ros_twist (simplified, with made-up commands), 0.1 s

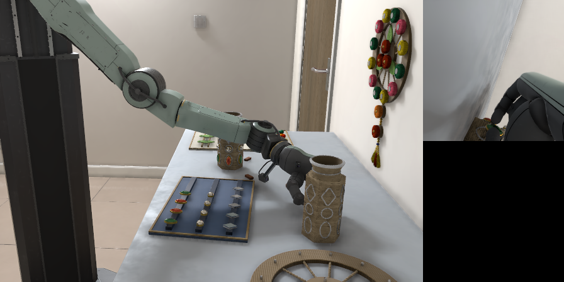R 700 440 38, 76 -55 -35, 59 81 -1, 2, tips 22 41 129, 24 69 132, 8 54 75, -14 51 67. Camera 1261 -188 431, -82 50 -29, 52 85 1

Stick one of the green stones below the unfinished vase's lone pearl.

twist: {linear: {x: 0.009, y: -0.006, z: -0.009}, angular: {x: -0.04, y: 0.05, z: 0.00}}
gripper: {position: 0.001}
thumb: {thumb_x: 0.000, thumb_y: 0.000, thumb_z: 0.000}
index: {index_x: 0.000, index_y: 0.000, index_z: 0.000}
middle: {middle_x: 0.000, middle_y: 0.000, middle_z: 0.000}
ring: {ring_x: 0.000, ring_y: 0.000, ring_z: 0.000}
